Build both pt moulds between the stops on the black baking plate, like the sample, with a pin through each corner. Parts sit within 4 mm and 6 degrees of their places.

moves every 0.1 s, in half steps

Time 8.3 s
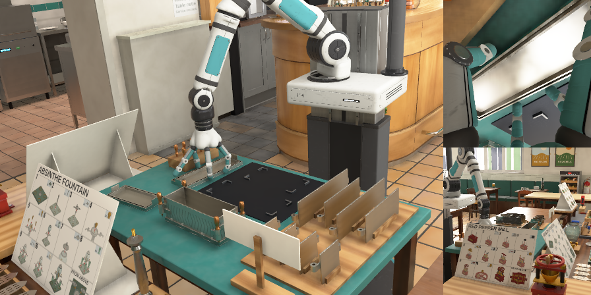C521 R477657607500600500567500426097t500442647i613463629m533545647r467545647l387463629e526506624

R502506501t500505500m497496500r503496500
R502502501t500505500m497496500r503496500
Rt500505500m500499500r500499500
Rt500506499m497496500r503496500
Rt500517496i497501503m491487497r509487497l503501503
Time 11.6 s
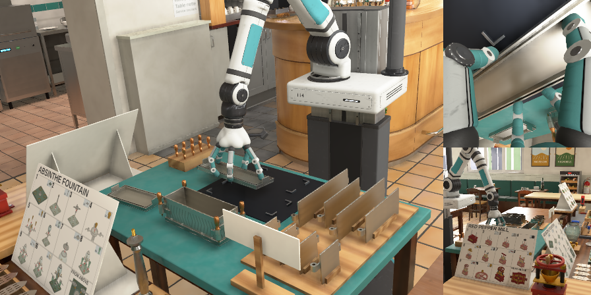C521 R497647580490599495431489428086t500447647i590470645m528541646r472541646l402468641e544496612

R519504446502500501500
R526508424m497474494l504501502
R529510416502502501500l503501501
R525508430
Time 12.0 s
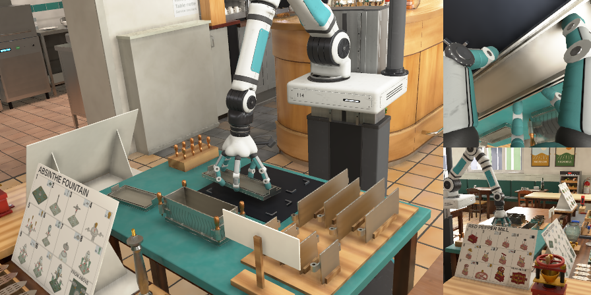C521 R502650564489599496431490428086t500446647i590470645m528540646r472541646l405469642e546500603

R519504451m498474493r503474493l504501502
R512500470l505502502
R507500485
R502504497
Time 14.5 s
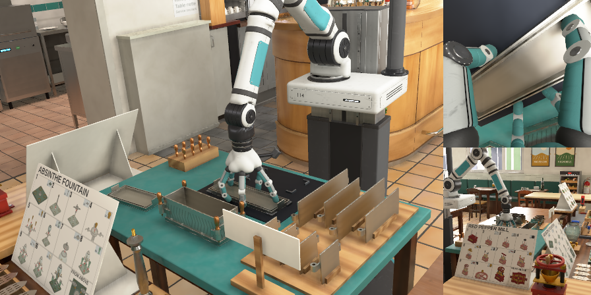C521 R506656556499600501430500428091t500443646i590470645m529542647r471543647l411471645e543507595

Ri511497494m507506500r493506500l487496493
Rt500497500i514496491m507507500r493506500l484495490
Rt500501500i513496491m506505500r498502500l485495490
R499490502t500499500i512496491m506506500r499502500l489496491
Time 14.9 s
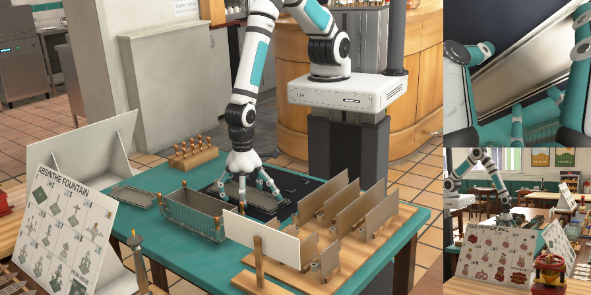C521 R506656556499600501430500428104t500439647i602467637m535548646r464548647l396466636e543507595

R499476502t500501500i510496492r500501500l492497494
R493444503t500499500i506498495m500501500
R482408506i503499497m497498500
R450394512500498500500t500500501l499500499
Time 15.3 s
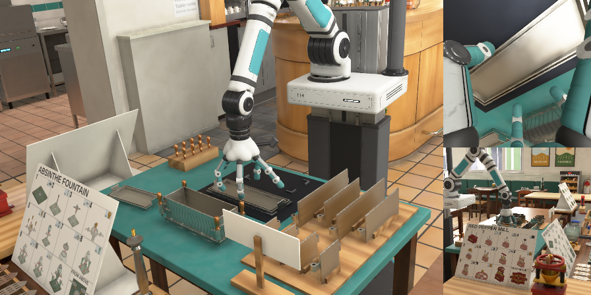C521 R504644556499600501430500428107t500439647i611464630m537551646r464549647l388464630e547500601

R412400516500496500500t500501500m498498500
R387430519500494500500t500501500
R376466522500494500500i501500500
R371488521501494498500
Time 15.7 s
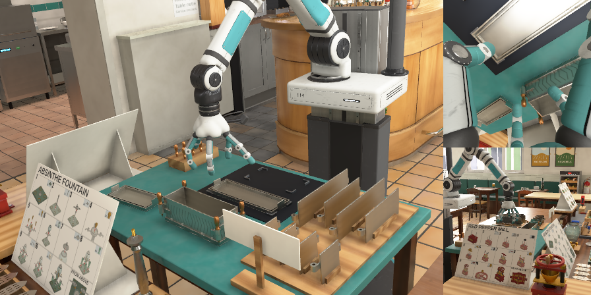C521 R481629560499600501433500426105t500440647i613463629m536549646r464549647l387464629e542500608

R371496521500494500500
R373498522499494502500
R375498523499496502500
R375508523499496502500
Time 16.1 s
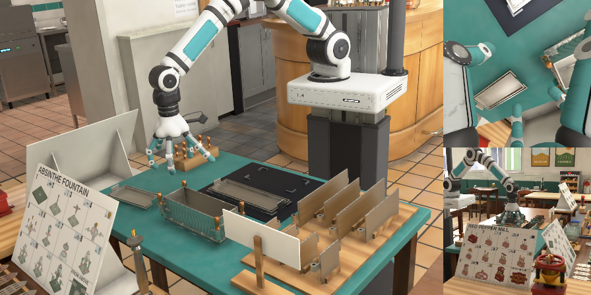C521 R453628564500600501436501423105t500440647i613463629m536549646r464549647l387464629e527512608

R374520520499494502500
R387540519499494502500
R405560516499496502500
R422566512
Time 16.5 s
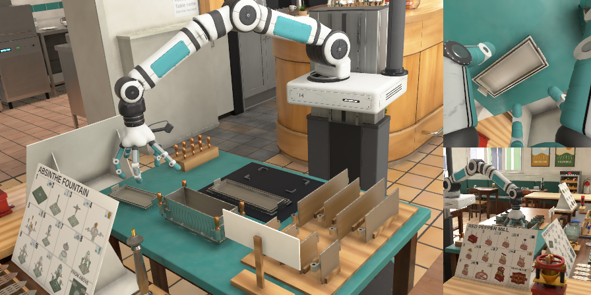C521 R427637569501600500440501420105t500440647i613463629m536549646r464549647l387464629e512534608

R445554508501498503500
R469536504
R487516501
R497502501499500502500
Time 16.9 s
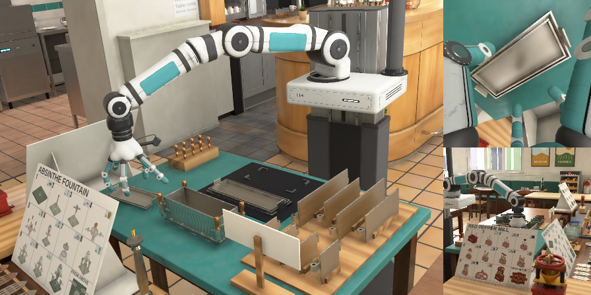C521 R418646570500600501441501420105t500440647i613463629m536549646r464549647l387464629e507550608

hold
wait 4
R503496499
hold
R503498499
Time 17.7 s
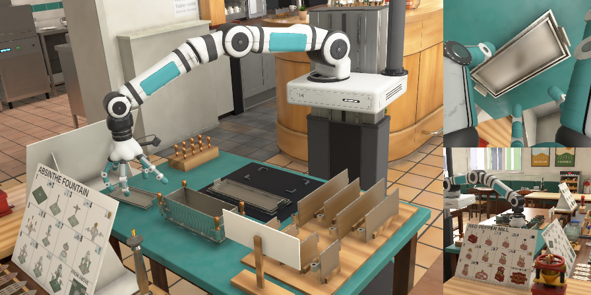C521 R418646570500600500441500420105t500440647i613463629m536549646r464549647l387464629e507550608

hold
hold
R503510502
R505524503
R503536502
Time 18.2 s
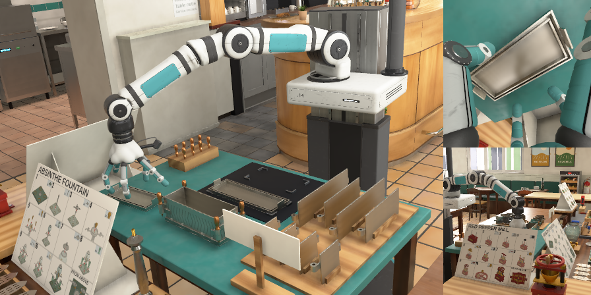C521 R419648570500600500441500420105t500440647i613463629m536549646r464549647l387464629e507551608

R502538501t500501500m499498500r501499500
R504532500t500505500m497496500r503496500
R504520500m497496500
R502510501t500505500m497496500r503496500
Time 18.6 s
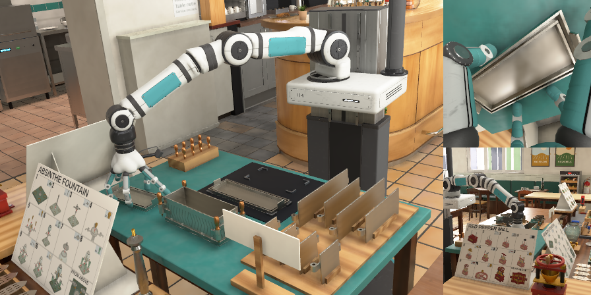C521 R419656570500600500441500420098t500444647i613463629m534546646r466546647l387464629e506556608

R502506501t500505500m497496500r503496500
Rt500505500m497496500r503496500
Rt500501500m500499500r500499500
Rt500511498i498500501m495492499r505492499l502500502
Rt500523494i496501504m489484496r511484496l506502505
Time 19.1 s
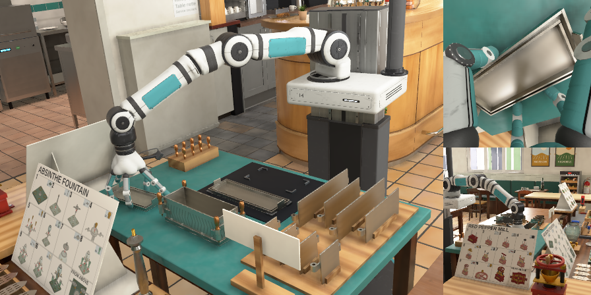C521 R419657570500600500441500420093t500446647i613463629m532544647r468544647l387464629e506557608

Rt500531490i494502505m484477493r516477493
R502498501i494502505m486478494l506502505
R502492501t500531490i494502505m487476493r513476493l506502505
R504480500i494502505l506502505
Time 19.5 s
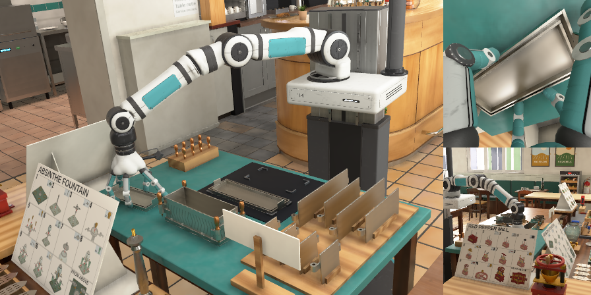C521 R419657570500600500441500420087t500448646i606466635m528543646r472543646l395466635e506557608

R518456502499500502500i494502504m488476493r511476493l506502504
R537428504i494502504m489476493r511475493l506502504
R552412507499502502500i494502504m489475493l507502504
R566414508i493502504r510475493l507502504
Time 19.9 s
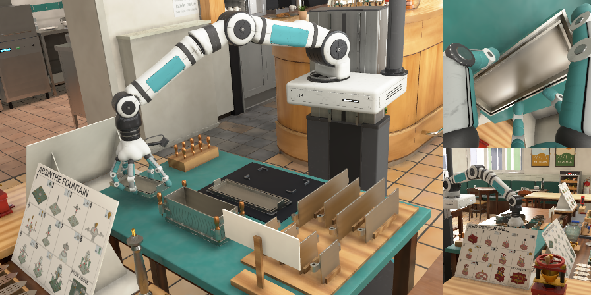C521 R425644570499600499440499420087t500448646i599468640m528543646r472543646l402468640e511537609

R580418508499502502500
R588420510499502502500m490475493l506502503
R603436512499504502500i495502503
R619462513499504502500m491474493r509474493l507502504
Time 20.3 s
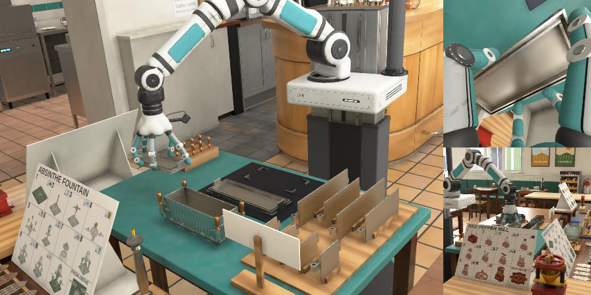C521 R442629572497600498439497421087t500448646i597468641m528543646r472543646l403469641e525512612

R631492513499504502500
R633516514499504502500
R631532516499504502500
R631542516499504502500m492474493r508474493l506502503
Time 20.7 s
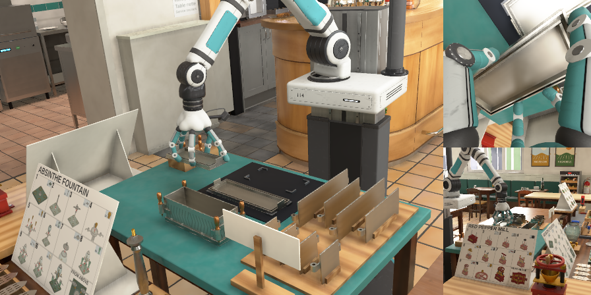C521 R474630575493600497436493423087t500448646i597469642m528542646r472542646l403469641e541497615

R631546516499506502500
R630548515499506502500
R630544515499504502500
R630540515499504502500m493474493r507473493l507502504
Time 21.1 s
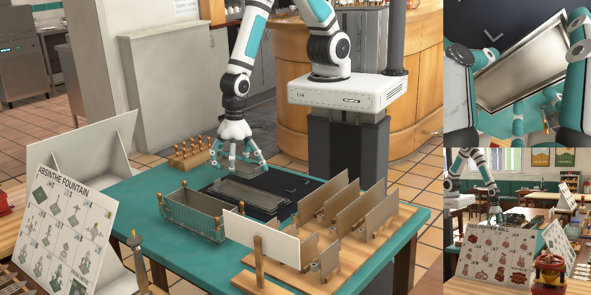C521 R499640578491600497433492426087t500448646i597469642m529542646r472542646l403469641e550492614

R626530517499504502500
R618520515499504502500
R590512511497502501500
R551506508m494473493r506473493
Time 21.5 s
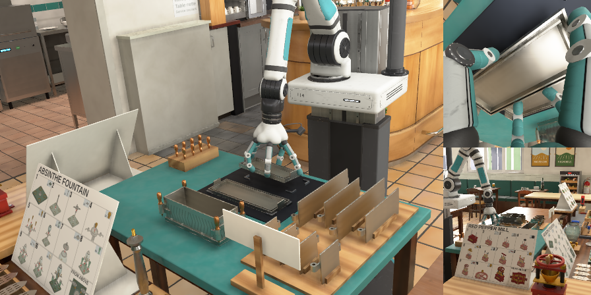C521 R528647581488599496432489428087t500448646i597469642m529542646r472542646l403469641e559490611

R522502507
hold
hold
Rm495474493r505473493
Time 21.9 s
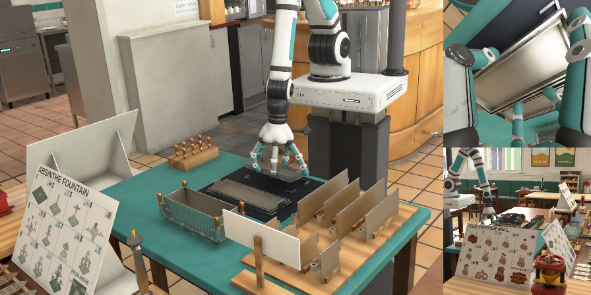C521 R530647581489599495432489428087t500448646i597469642m529542646r471542646l403469641e560490611

hold
hold
R498498503
Rm496473494r504473494
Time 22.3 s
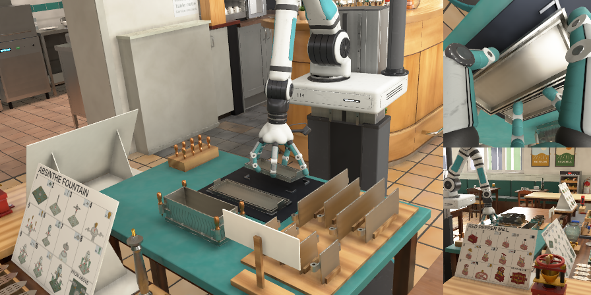C521 R530647581489599496432489428087t500448646i597469642m529542646r471542646l403468641e560490611

hold
R501498503
hold
R501502503
R499512502502502501500m497474493r503473493
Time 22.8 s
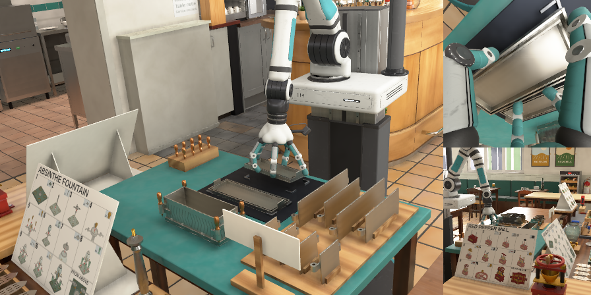C521 R530648581489599495432489428087t500448646i597469642m529542646r471542646l403468641e559490611

R499520502503502499500
R500520500
R502516501
R506506499
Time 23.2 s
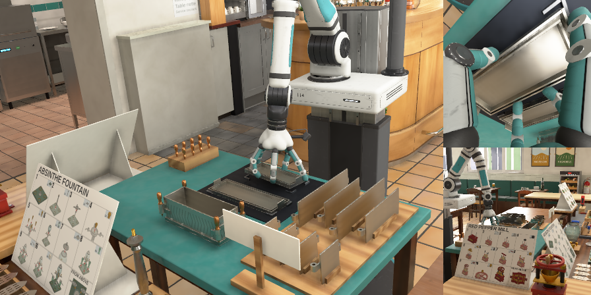C521 R530653581489599497431490428087t500447646i597469642m529542646r471542646l403468641e556493606

R508502498m498474494r502473493
R506504501498500496500
R501506503494498494500
R500504504493500496500
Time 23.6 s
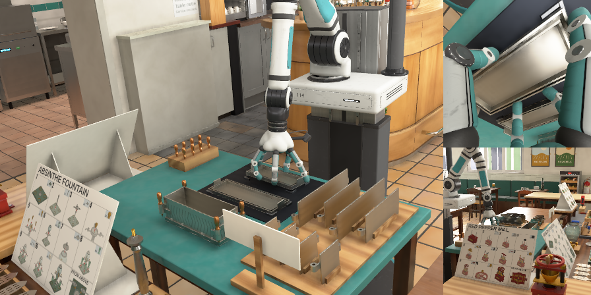C521 R531654581491600496431491428087t500447646i596469642m529542646r471541646l403469641e555494606

R502500508
R503500511503500495500
R500506504512500489500i496501502m499473494r501473493l506502503
R499510502513500487500
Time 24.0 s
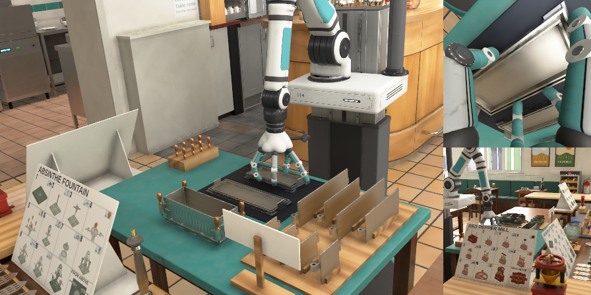C521 R531655581496600497431495428087t500447646i597469642m529542646r471542646l403469641e553495605

R499506502508500491500
R501502503
Ri495502503m500473494r500473493l507502504
hold
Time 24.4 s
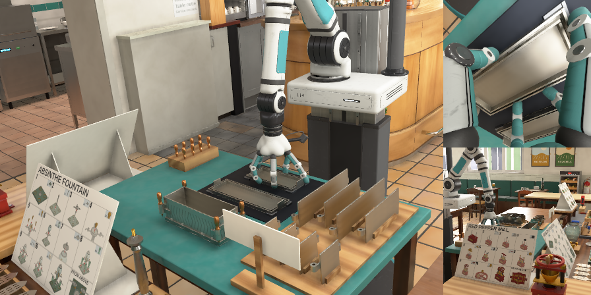C521 R531656581500600501431500428087t500447646i597469642m529541646r471541646l403468641e552496604

hold
Rt500517497i497501501m498487498r502487498l503501502
R501498503t500501500i500499500m500500501r500500501l500500499
Rt500499500i500499500m501500500r499500500l501500500
Ri500500501m501500500r499500500l501500500
Rt500500499i499501500m501500500
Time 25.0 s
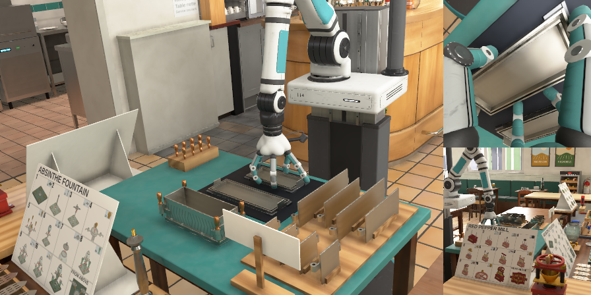C521 R531656581500600501431500428091t500445646i598468641m530544647r470544647l403468640e552496604

Rt500499500m501500500r499500500
Rt500496500i499501500m504503500r496503500l500500501
Rt500495501i505498497m505504500r494505500l493498496
Rt500497500i508497495m505504499
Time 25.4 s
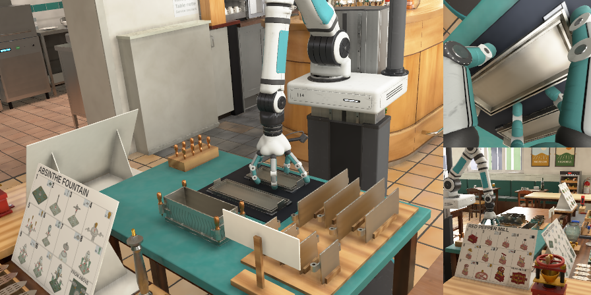C521 R531656581500600501431501428100t500441647i600468640m533547647r466547647l399467639e552496604

Ri513495490m502502500r498502500l488496491
R499486502t500501500
R501470503i508498493r501499500l493498494
R501442503l497499497
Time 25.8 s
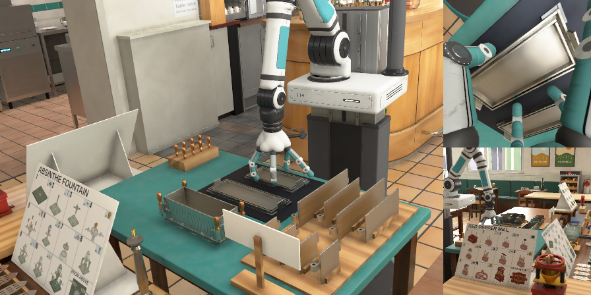C521 R531651581500600501431501428102t500441647i611464631m535548647r465548647l389464631e554494606

R501416503i502499498
R501424503l497499497
R501454503
R499480502
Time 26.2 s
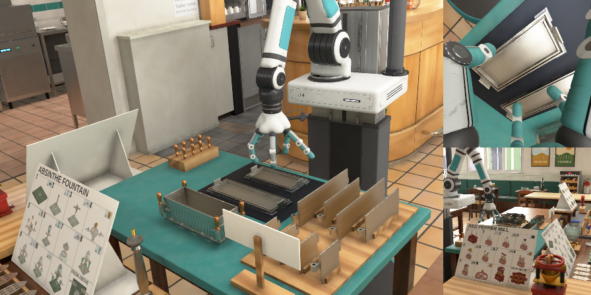C521 R531638581500600501431500428102t500442647i612463629m535548647r466547647l389464631e564486617

hold
hold
hold
B500501500
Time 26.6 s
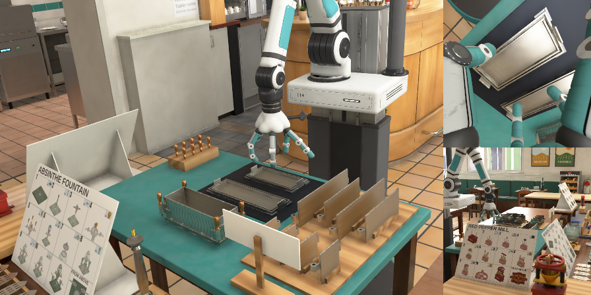C521 R531638581500600501431501428102t500442647i612463629m535548647r466547647l389464631e564486618

B499506500
B497517500
B494529500
B492539499
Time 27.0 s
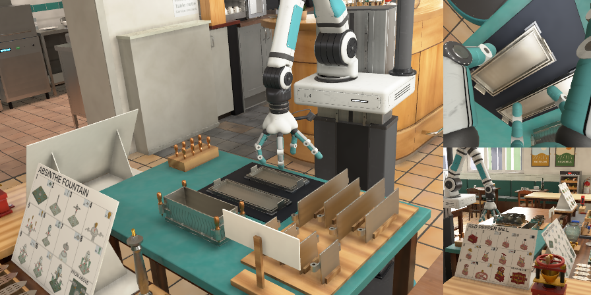C521 R539638577500600501431501428102t500442647i612463629m535548647r466547647l389464631e570486614

B491544499
B492544500
B493539500
B494530499
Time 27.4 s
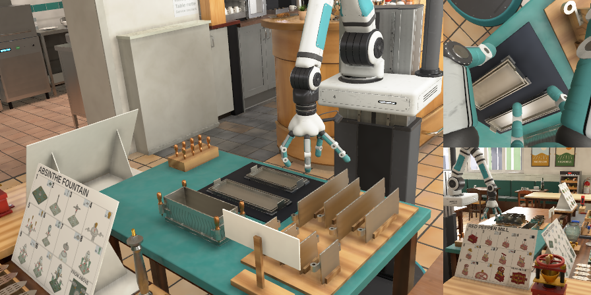C521 R556638568500600501431501428102t500442647i612463629m535548647r466547647l389464631e587486605

B496518500
hold
hold
hold
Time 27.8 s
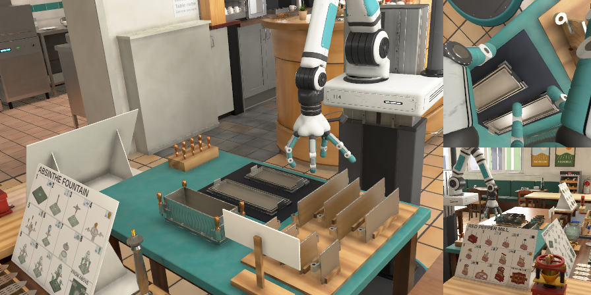C521 R558638567500600501430501428102t500442647i612463629m535548647r466547647l389464631e591486603

hold
hold
hold
hold
hold
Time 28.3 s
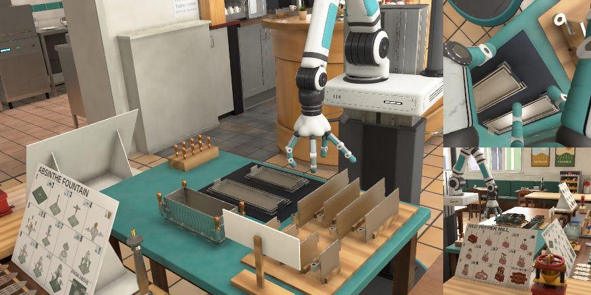C521 R558638567500600501431501428102t500442647i612463629m535548647r466547647l389464631e591486603

R503482492500490500500t500503500m498498500r501498500l499499498
R507468478500476500500t500506500m496495500r503495500
R512470454498452499500t500509500m495492500r505492500
R518478426498426499500t500511500m494491500r507491500
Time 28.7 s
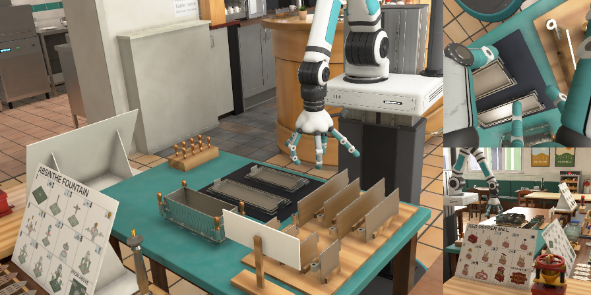C521 R560633561500600500447500415091t500447647i612463629m532544647r468543647l391464633e595485604

R522488412498412499500t500511500m493490500r507491500
R522496408498406499500t500511500m493490500r507491500l496499496
R523500406498404499500t500511500m493490500r507490500
R525500407497406498500t500511500m493491500r507490500
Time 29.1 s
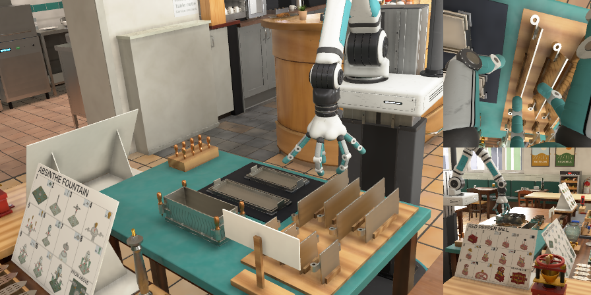C521 R565631540500600500515500401064t500461647i612463629m524532647r476532647l391464633e595488595

R523498411497410498500t500511500m493491500r507490500
R519498420496418500500t500511500m493491500r507490500
R515498446497442501500t500511500m493490500r507490500
R508498472498468499500t500508500m493490500
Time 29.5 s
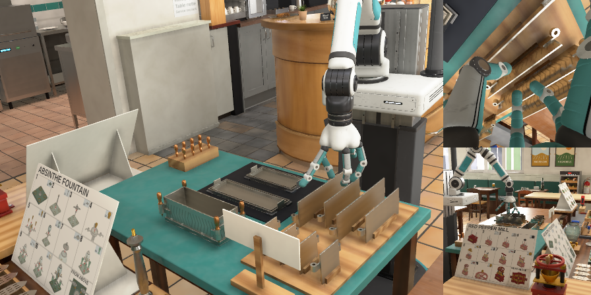C521 R569632524501600499565499424040t500473647i612463629m517523647r483522647l391465633e595493586

R501498491498486499500t500506499m497495499r504495499
R499498502t500503499m498498499r502498499
Rt500505498i499501501m497497498r504495498l497499497
R501498503t500501500i501500500m499499500r501499500l496499496
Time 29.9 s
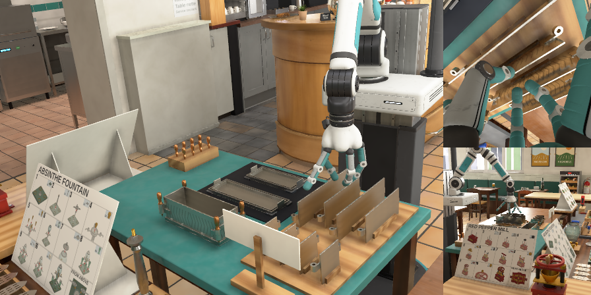C521 R569631521501600499572498431023t500481646i612463629m512516646r488516646l391465633e595493585

R501500503t500501499m499499499r501498499
R501512503t500499501m501500501r500500501
R501524503t500501500i499500501m500499500r501499500
R502532501t500505498i498501501m497496498r503496498l498499498
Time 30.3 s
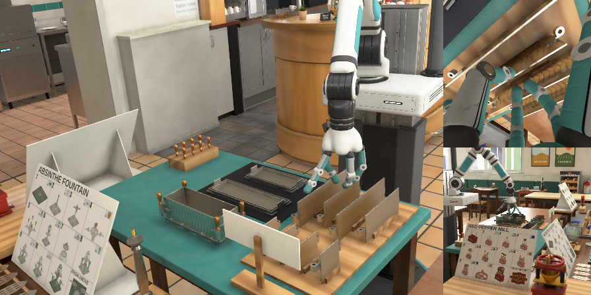C521 R570634521501600499572498431021t500482646i612464630m511515646r489515647l391465633e595494583

R501532503t500501500i501500499m499499500r501498500l496499496
R501528503t500503501m498498501r502497501
R501520503m499499502
R501512503499500502500t500503501m498497501r503496500
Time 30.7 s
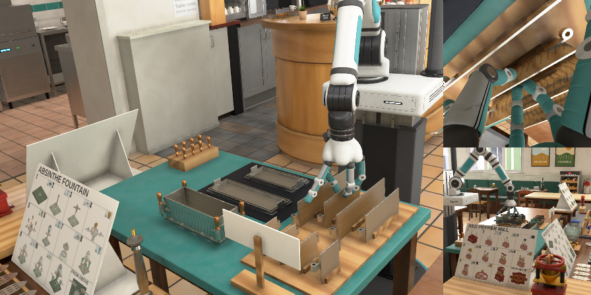C521 R570641521501600499572498431014t500485646i613463629m509513647r491512647l391465633e593497579

R499506502t500504501m497496500r504495500
Rt500505500m496495499
Rt500506500m496495500r504495501
R500498504t500506499m496495499r505494501
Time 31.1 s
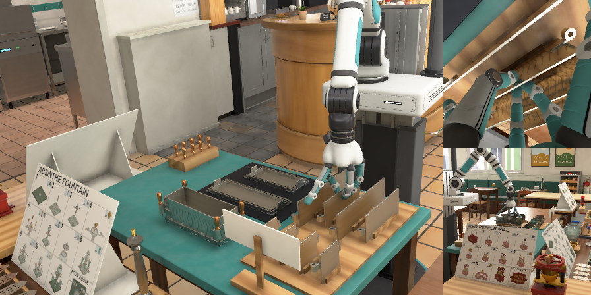C521 R570642521501600499572499431005t500490647i613463629m507509648r494508648l391465633e593498578

Rt500501499m495494501r503496500
Rt500505497i499500501m495494498r506493495
Rt500511493i495501504m493492492r508489491l499499499
Rt500517490i494502505m490489488r512486488l502500502
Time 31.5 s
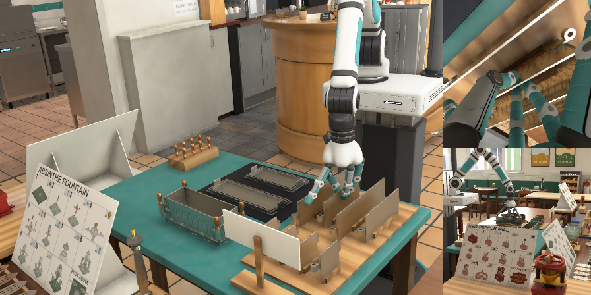C521 R570642521501600499572499431002t500491647i613463629m506506649r494506650l391465633e593498579

R500498504t500516490i494502505l505501504
Ri494502505l505502504
Ri494502505l505502504
Ri494502504l504502503
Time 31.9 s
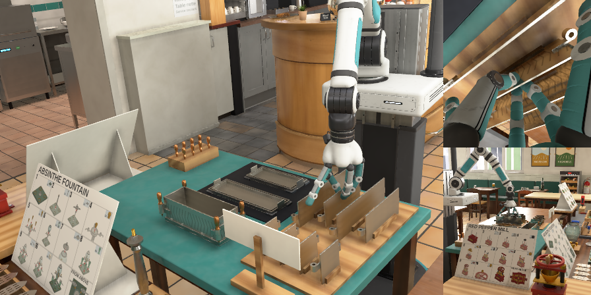C521 R570642521501600499572499431000t500492646i604466636m507506647r495506649l397466638e593498579

Ri494502504l504501503
R499490502i494502504
R499480502i493502504r510486489
R500452504i493502504
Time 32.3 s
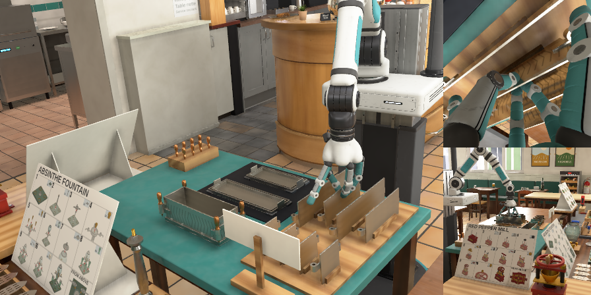C521 R570641521501600499572499431000t500492646i598468641m506506647r495506649l400467640e593497580

R500412504
R494390513500508500500i495502502
R488390528500518500500
R473414554502536501500
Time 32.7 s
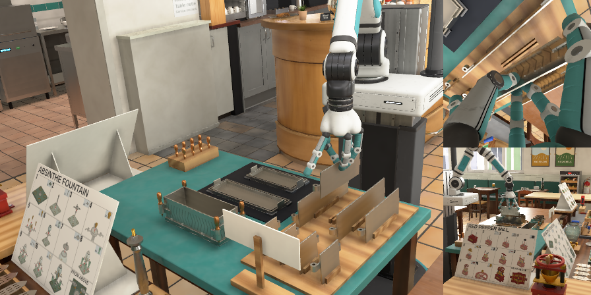C521 R568619524500600498567498426000t500493646i590471645m506507647r495506649l401467640e599488594

R455450587502558501500
R445478607501572503500
R442492615501576503500
R440498618501578503500
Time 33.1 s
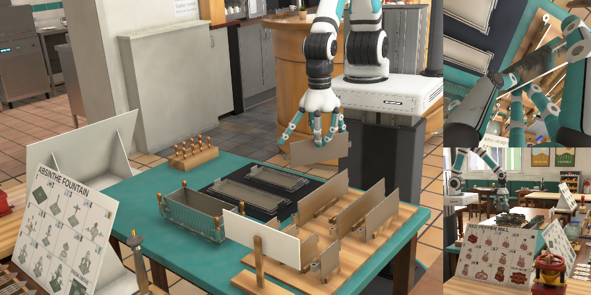C521 R557612546498600499523499403000t500493646i589471645m506507647r495506649l401467640e601482610

R440500618500580504500
R442512619500580504500m489488490
R442530619500580504500
R445558612498574503500
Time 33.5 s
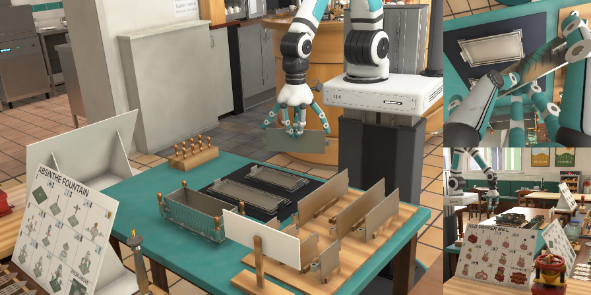C521 R544616572495600499463498407000t500493646i589471645m506507647r494506649l401467640e602481618

R449586598498566503500
R462584573500550504500
R480558539501526503500
R495530516501510503500
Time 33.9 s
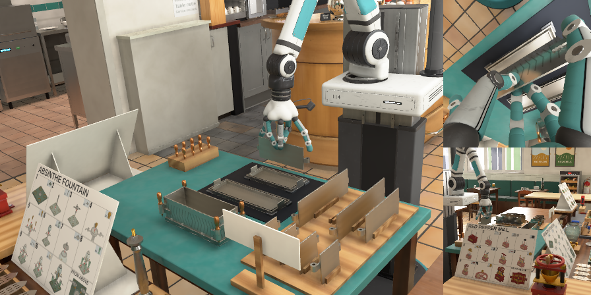C521 R536632587494600500432496427000t500493646i589471645m506507647r494506649l401467640e589484615

R500510504
hold
hold
hold
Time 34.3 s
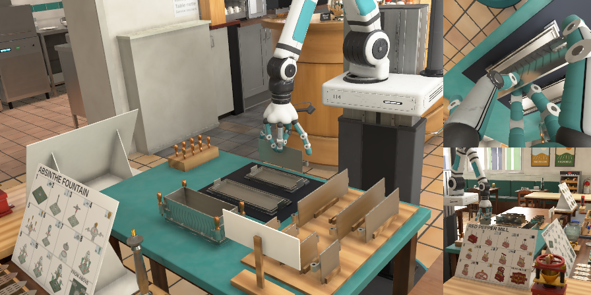C521 R536633588493600500431495428000t500493646i589471645m506507647r494506649l401467640e588485614

hold
Rt500513492
R500498500
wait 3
R507508504506496501500
